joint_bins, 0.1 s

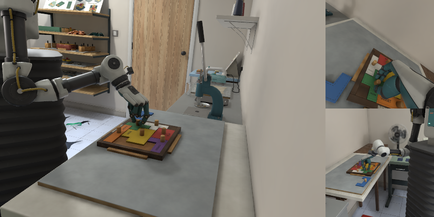R joints -9 13 115 -17 -83 58, 369 -361 890, 4 2 -100, 59 -81 1, 17, tips 15 31 125, 25 62 126, 6 63 125, -10 42 57, -22 42 52. Torso joints 431. Base. Camera 11 -1118 1204, 50 81 -30, 86 -50 8

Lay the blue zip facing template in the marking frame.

129 129 133 130 124 124 62 128 128 128 128 127 128 128 128 128 128 128 130 128 128 128 128 128 128 128
